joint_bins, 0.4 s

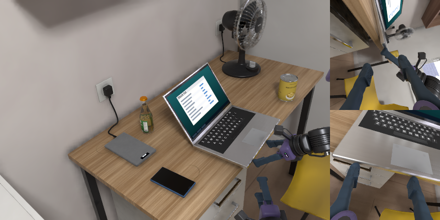R joints 86 101 -112 133 -154 31 60, 424 -411 4, 78 10 -62, 12 -99 0, 100. L joints 56 -7 -109 96 -40 -62 9, 349 -259 6, 65 -76 0, 0 0 100, 55. Torso joints 13. Camera 80 354 743, 61 -56 -56, -71 -69 -8

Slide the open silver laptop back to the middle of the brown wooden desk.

132 117 129 129 124 145 144 255 128 128 128 128 128 128 128 141 128
